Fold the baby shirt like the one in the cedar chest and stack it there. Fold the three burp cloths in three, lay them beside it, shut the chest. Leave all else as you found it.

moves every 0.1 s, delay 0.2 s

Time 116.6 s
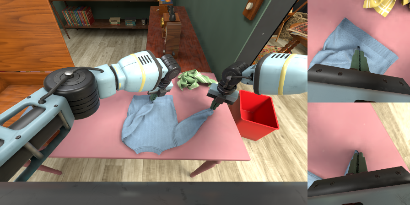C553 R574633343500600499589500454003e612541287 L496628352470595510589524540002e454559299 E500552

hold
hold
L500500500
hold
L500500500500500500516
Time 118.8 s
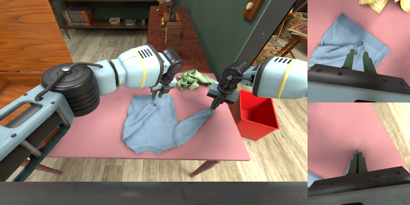C553 R574633343500600499589500454003e615548285 L500622351477597509590518539026e453556300 E500552

R500500501e503518494
Re502518495
Re501519495
Re501519494
Re500518494
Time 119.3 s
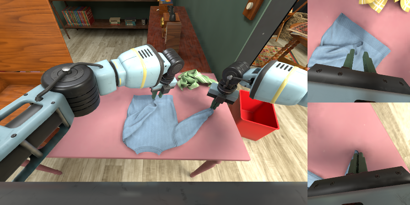C553 R574633343500600499589500454003e617560282 L500622351477597509590518539026e454556299 E500552

R498496500501500500500e499513497 L496497500499502499500
R492488501501498500500e497503502 L488490500498504496500
R487482501500496500500 L478485501497506493500
R485480502500496500500 L470484502496507492500
R484480502500496500500 L465486502496507492500
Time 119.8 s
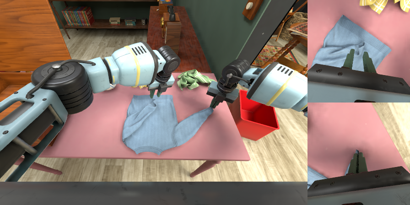C553 R571629343500600500590500456003e616565281 L495619351483598507593514534026e444554301 E500552

R483481502500495500500 L462487501496508492500
R483481502499495500500 L460489501496508493500e454495496
R481482502500496500500 L460492502496507493500e459496494
R480484502500495500500 L463494502496507495500e466498493
R479485503500495500500 L465496502498506497500e471499493
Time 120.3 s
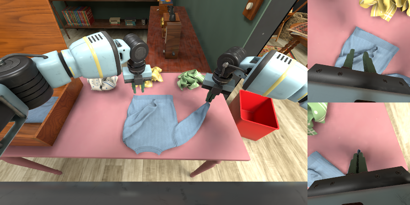C553 R563619345500600500593500463003e613562285 L477613352496600502598503521026e424552301 E500552

R479486503500495499500 L466496503500505500500e475497493
R477487503500495499500 L466496503500505500500
R475489502500495498500 L466497503500505500500
R473489503500495498500 L466498503500504500500
R473489504501495498500 L467498503500504501500
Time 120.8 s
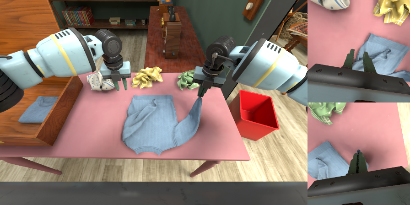C553 R551612346501600500596499472003e605559290 L458611353500600500599500510026e408551297 E500552

R472490504501495498500 L469498503500505501500
R471491503501495498500 L471498503500504500500
R470493503500495498500 L472500503500504500500e485497492
R471495503500494498500 L478500502
R471498504500494497500 L490500501
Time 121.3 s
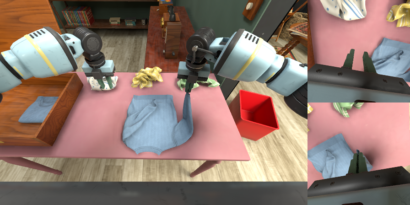C553 R536606348505600501598495481003e593556297 L441610354500600500600500502026e397551292 E500552

R472501504501494497500
R472505504501494497500
R473508504500494497500 L500500500
R472511503500493497500
R473513503500493497500
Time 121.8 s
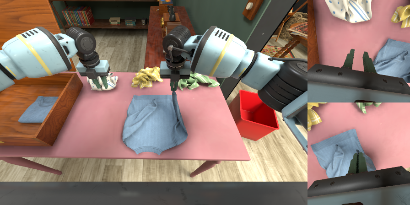C553 R519607350511599502599489493003e574555302 L437610354500600500600500501026e395550290 E500552

R474515503500494497500
R476516503500494497500
R477516503501494497500
R479515503501494498500
R480516502500495498500
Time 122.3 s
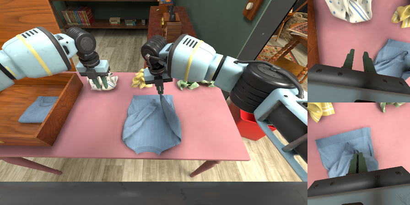C553 R507614351516599503599484504003e561556303 L437610354500600500600500501026e395550290 E500552

R482517502500496497500
R483518501500496497500
R485519501500497498500
R486519502500497498500
R487520501501497497500
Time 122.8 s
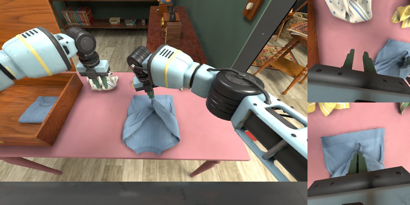C553 R496624352520598505597479512003e542560299 L437610354500600500600500501026e395550290 E500552

R487520501501497498500
R491515501500497499500
R496507500
hold
hold
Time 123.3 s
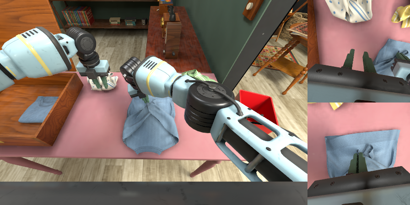C553 R491633352523597506596476517003e530564294 L437610354500600500600500501026e395550290 E500552

hold
hold
R500500501500500499515
hold
R500500500500500500500
hold
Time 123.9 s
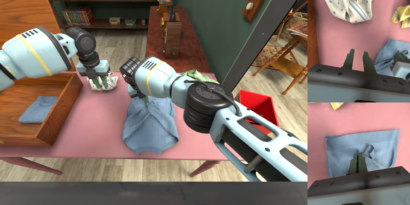C553 R491633353524597506596476517006e529564294 L437610354500600500600500501026e395550290 E500552

hold
hold
R499495499500500501508
R498487498
R497483499500500502500
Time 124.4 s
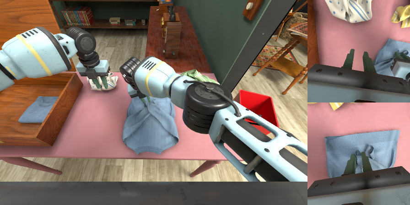C553 R491633353524597506596476517018e530564294 L437610354500600500600500501026e395550290 E500552

R496483498499500502500
R495485496499500503500
R495488493499501504500
R495491488498502505500 L503501502
R495491483498503505500 L509503506
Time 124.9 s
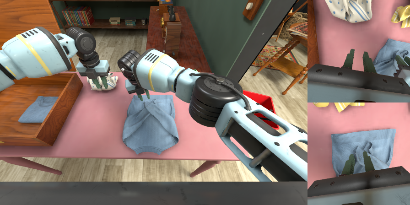C553 R488624351519598505597480517026e536560298 L437610354500600500600500501026e395550290 E500552

R495491479499503506500 L515505509
R495492476499502506500 L517506511
R495494473498502506500 L517506510
R494495472498503506500 L518507509
R493497473498503505500 L518508508
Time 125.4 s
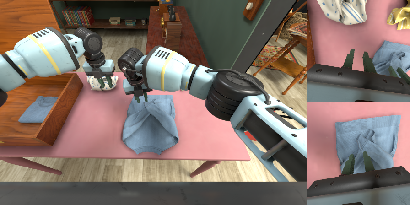C553 R486620342510599503599490513026e546560300 L442612358500600500600500501026e401551293 E500552

R492498475498502505500 L519509507
R491499477499502504500 L520509506
R491501480499503502500 L520509504
R490504481e496509498 L520510503
R489506481500502500500 L520511503e519503504
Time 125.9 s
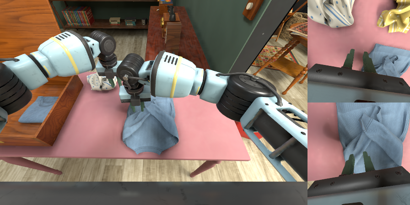C553 R482618328501600500600499509026e554563301 L452616362500600500600500501026e411554297 E500552

R489507482500503500500 L520511502e519503504
R489508484 L520510501e518504503
R489510484499502500500 L519513498e516506503
R488509485500502500500 L518510499
R488511486500502500500 L518510498
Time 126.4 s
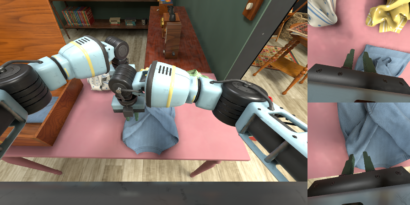C553 R476622318500600500600500504026e551567300 L463622363500600500600500501026e422557300 E500552

R488511487500502500500 L517510497
R491509491 L512508497
hold
L501500500
L500500500
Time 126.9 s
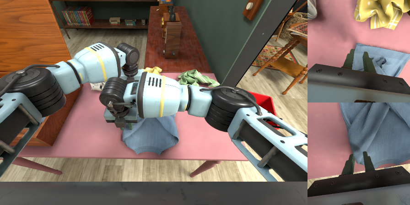C553 R470627311500600500600500501026e546570298 L472627362500600500600500500026e428559300 E500552

hold
R499499500 L499499500
R498497500 L498498500
R497498500 L497500500
R499505500 L498506500
R500515500 L500515500
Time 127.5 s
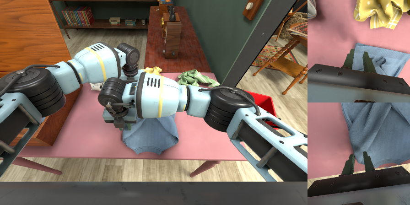C553 R469627311500600500600500501026e545570298 L471627362500600500600500501026e428559300 E500552

R500523500 L501523500
R500522500 L500522500
R500514500 L500514500
R500507500 L500507500
R500505500 L500505500
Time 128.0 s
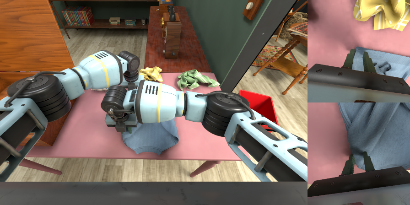C553 R470636311500600500600500501026e545574296 L471636362500600500600500500026e430564299 E500552

R500504500 L500504500500500500497
hold
hold
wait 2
R501502500500501500495 L501501500500500500496
R502502500500501500490 L502501500500500500490
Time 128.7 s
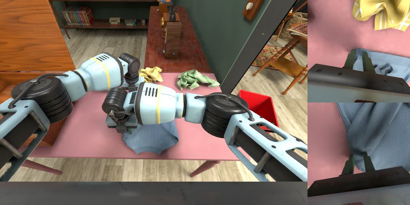C553 R469637311500600500600500501026e545574296 L471637362500600500600500500023e431565299 E500552

L502501500499500500496
R502501500500500500496 L502501501499500500497
R503501500
R503502501499500500497 L502501500500500500496
R503502501 L502501500
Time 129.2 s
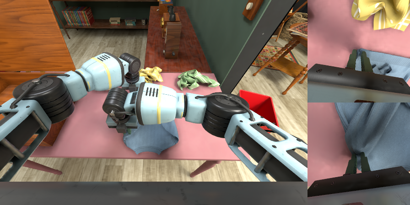C553 R470637311500600500600500500012e546574296 L473637362500600499600500500010e432565299 E500552

R503501500500500500497 L503501500500500500497
R503502500 L503501500
R503502501 L503501500
R503501501 L503501500
R503501500
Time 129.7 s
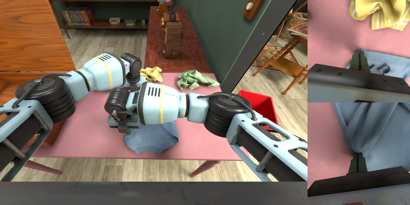C553 R471637311500600500600500500002e547575296 L473637362500600500600500500003e433565300 E500552

R503502500
L501501500
hold
hold
hold
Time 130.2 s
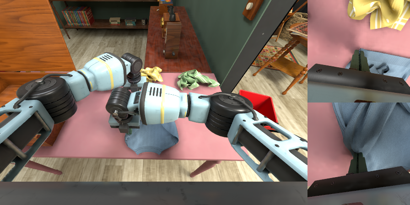C553 R472637311500600500600500500002e548575297 L474637362500600500600500500003e434565300 E500552

hold
R502496501500500501500 L500497500500500501500
R504491501500500503500 L501494500500500502500
R505489500500500504500 L502492500500500503500
R505489499500500504500 L503492500500500503500
R506490500500500505500 L502493500500500503500
R507492500500500505500 L503495500500500503500
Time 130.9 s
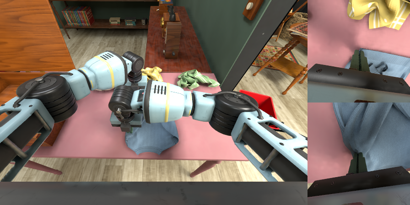C553 R473634311496600500600504500002e551574297 L475635362498600500600502500003e435564300 E500552

R509494500500500505500 L504496500501500503500
R510494500499500506500 L505497500501500503500
R511495500499500506500 L506497500501500503500
R511496500500500506500 L507497500501500504500
R511497500500500506500 L507498500501500504500
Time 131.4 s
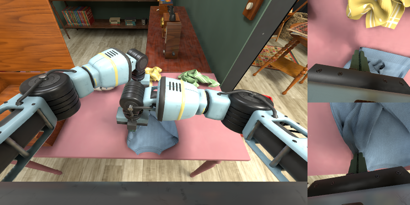C553 R478629311485599499599515500002e563574298 L477632362492600501600508501003e439562300 E500552

R510498500500500506500 L507499499501500503500
R510501500500500505500 L506500499501500503500
R509503500500500505500 L506501500501501503500
R509504500500500505500 L506502500501501504500
R508504500500500506500 L506503499502500504500
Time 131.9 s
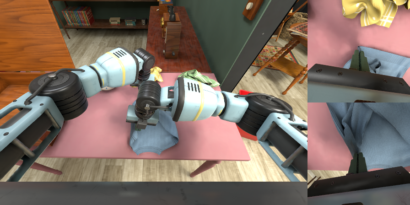C553 R484629311475597500597525500002e574577296 L481631362486599502599514501003e445562300 E500552

R507505500500500506500 L506503499502500503500
R507506500500500505500 L505504500501500502500
R506506500500500504500 L505504500501500502500
R506507500500500504500 L504504499501500503500
L502503500
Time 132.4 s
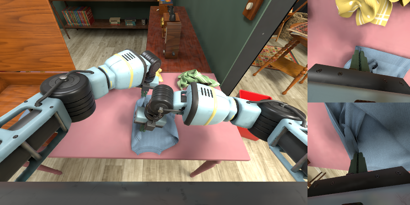C553 R487631311466594500594534500002e581579294 L483633362481598505598519501003e449562299 E500552

R501502500 L501501500
hold
hold
hold
R501500500500500500510 L501500500500500500510
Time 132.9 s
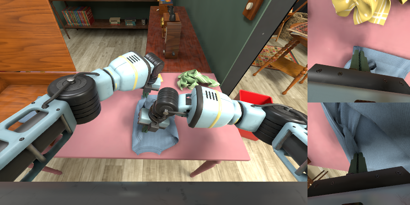C553 R489633311463593500593537500002e584581292 L485634362478597506598522501003e452563299 E500552

R502500500500500500511 L502500500
R502500500 L503500500
R502500500500500500507 L503501500500500500507
R503500500
R504500500500500500506 L503500500500500499506
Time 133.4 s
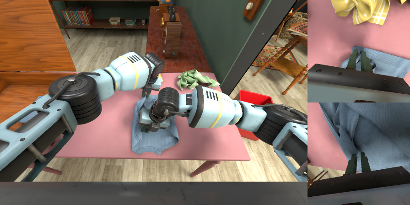C553 R490633311463593500593537500020e585581292 L485634362478597506598522501020e454563298 E500552

R507499500500500497500 L507499500499500497500
R510496500500500493500 L511498499498500494500
R511489500500500491500 L509495498498500493500
R509482500500500491500 L504489498498500493500e485492505
R509476499500500490500 L499479498498500494500e478486506
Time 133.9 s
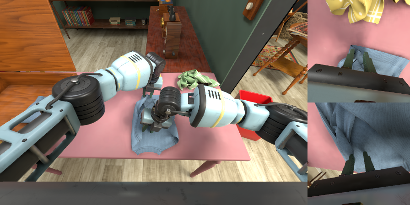C553 R493632311467595500595533500026e585579293 L488633362483598504598517500026e455563298 E500552

R510473499500500490500 L496473497499500495500
R514478500500500492500 L492476495499500496500
R519485501500500493500 L488483494499500497500
R525489502500500494500 L483488493499500497500
R530490502499500494500 L479490491
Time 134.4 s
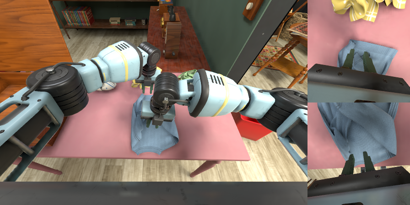C553 R500620311485599500599515500026e585569297 L487623360493600502600507500026e440557301 E500552

R534491503499500494500 L473492489499500498500
R536492504500499494500 L470492488499500498500
R537494505500500494500 L468493488499500498500e460495494
R536496505500500494500 L469494488499500498500e463494493
R533497506 L470495489499500498500
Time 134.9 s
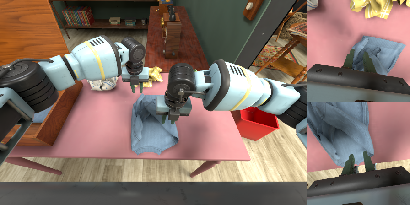C553 R515615313495600500600505500026e593564295 L475618355497600501600503500026e423555300 E500552

R531498507 L472496489
R530498507 L473496490
R529498507 L474497490
R528498507 L474497491
R527499507 L474497492
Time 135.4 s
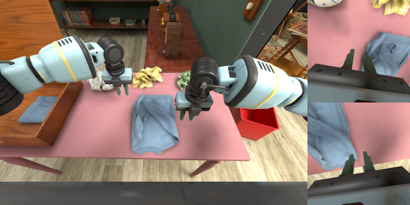C553 R533613316500600500600500500026e606561290 L460615349500600500600500500026e405554295 E500552

R526499507 L475497492
R525499507 L477498492e480495489
R524500507 L478499492
R522500507 L480499493
R513500504 L488500496
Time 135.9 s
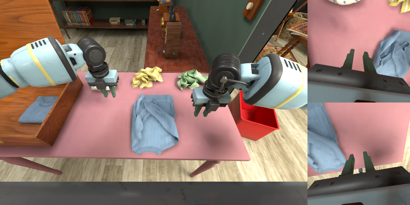C553 R549612320500600499600500500026e617559282 L445613343500600500600500500026e391552288 E500552

hold
hold
L516501502500500500506
R500500500 L532502503
L540504503
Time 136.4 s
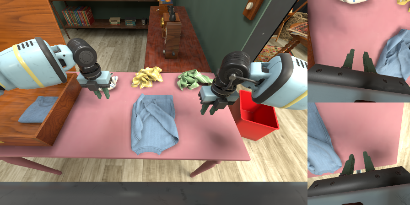C553 R554612322500600499600500500026e619559280 L441613342500600500600500500026e390552287 E500552

L540506503
L537508503e529502514
L534510502
L530512502
L526515502
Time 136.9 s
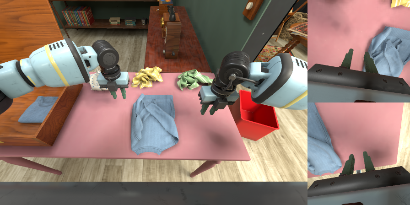C553 R554612322500600499600500500026e619559280 L460616344500600500600500500032e402554294 E500552

L519516502
L513517501
L507518500
L502521500
L500523500
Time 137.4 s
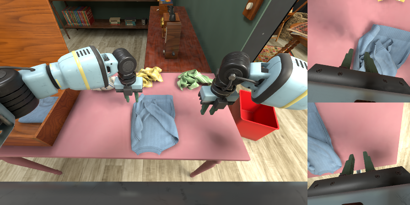C553 R554612322500600499600500500026e619559280 L472624345500600500600500500032e413558297 E500552

L500525500e504510499
L500518501
L500509500
L500505500
L500505500
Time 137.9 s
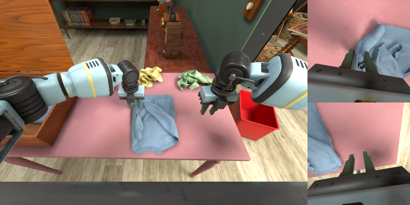C553 R554612322500600499600500500026e619559280 L473635345500600500600500500032e415564297 E500552

hold
L500501500
hold
hold
L501501500499500500494
L502501500499500500489
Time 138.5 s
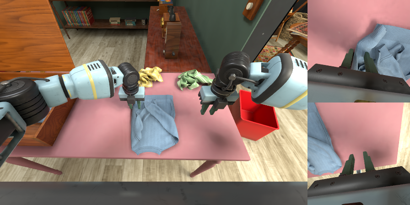C553 R554612322500600499600500500026e619559280 L473637345500600500600500500032e416565297 E500552

L502501500
L502501500500500500493
L502501500
L502501500500499500496
L503501500
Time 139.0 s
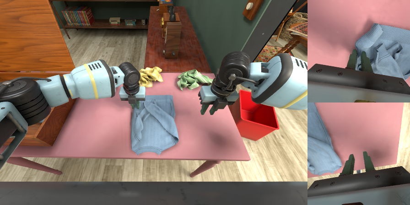C553 R554612322500600499600500500026e619559280 L474637345500600499600500500014e416565297 E500552

L503501500500500501497
L503501500
L503501500500500500495
L503501500
hold
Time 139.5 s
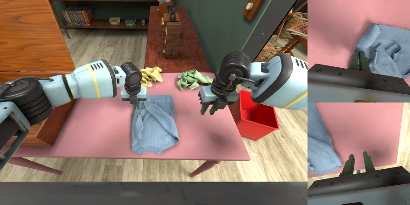C553 R554612322500600499600500500026e619559280 L475637345500600500600500500004e418565297 E500552

L502501500
L501501500
hold
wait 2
L501496500500500502500
L502492500500500505500
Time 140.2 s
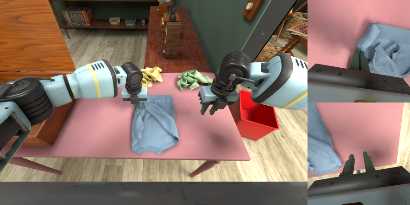C553 R554612322500600499600500500026e619559280 L476637345500600500600500501004e418565297 E500552

L503490500500500506500
L503491500500500506500
L503493500500500507500
L504494500500500507500
L506495500500500507500
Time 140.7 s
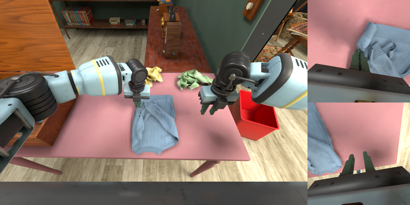C553 R554612322500600499600500500026e619559280 L477633345491600499600509500004e422563299 E500552

L506497500500500507500
L506498500500500508500
L507498500501500508500
L507499500501500507500
L506500499500500507500
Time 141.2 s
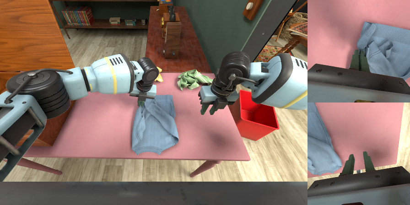C553 R554612322500600499600500500026e619559280 L481631345476597500597524500003e434560300 E500552

L506501500500500507500
L506501500500500507500
L505502500500500507500
L505503500500500506500
L505504500500501506500
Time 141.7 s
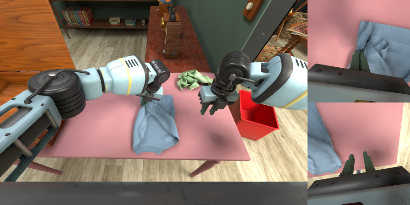C553 R554612322500600499600500500026e619559280 L484631345465594499594535501003e442561300 E500552

L504504499500501505500
L503503499500500503500
hold
hold
hold
